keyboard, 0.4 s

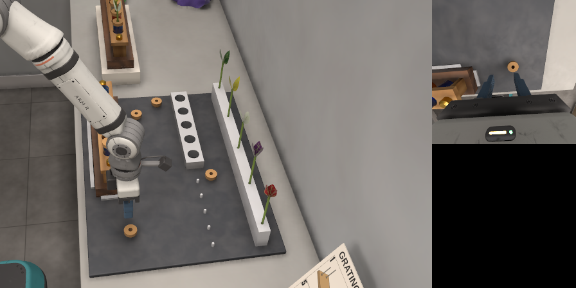R -115 1059 840, 0 100 0, 20 0 -98, 43. Base. Camera 1154, 7 70 71, 100 -9 0

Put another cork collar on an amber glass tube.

> d7 f28 s20
